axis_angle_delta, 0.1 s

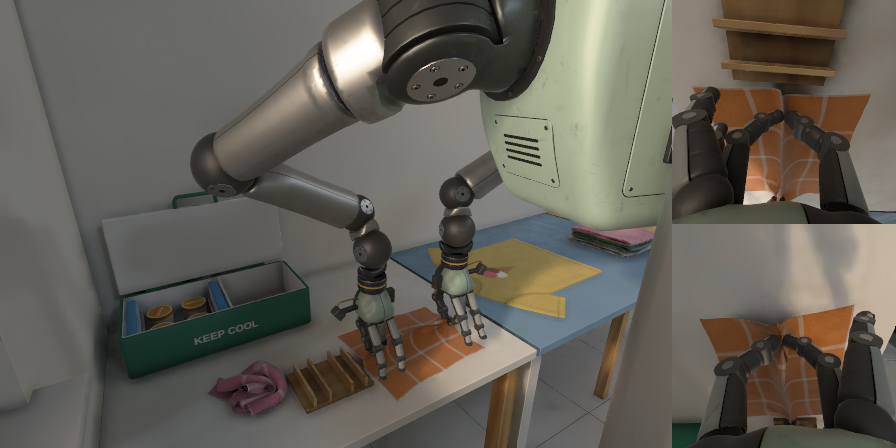R 417 11 38, 2 0 -100, -95 -30 -2, 0, tips 0 -13 144, 23 84 143, 0 5 146, -23 85 142. L 352 223 39, 0 1 -100, 96 29 0, 0, tips 0 10 145, 23 -77 145, 0 -7 147, -23 -77 145. Base. Camera -312 401 573, 93 -15 -34, -17 -98 -3

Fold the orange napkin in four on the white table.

right position: -1.8 -0.6 3.6; thumb: 0.0 1.5 -0.7; index: 0.0 0.4 -0.3; middle: 0.0 -2.3 -1.3; ring: 0.0 -0.5 0.2
left position: -1.8 -0.7 3.6; thumb: 0.0 -1.6 -0.8; index: 0.0 -0.1 0.0; middle: 0.0 2.4 -1.4; ring: 0.0 0.0 0.0
base: 0.0 0.0 0.0
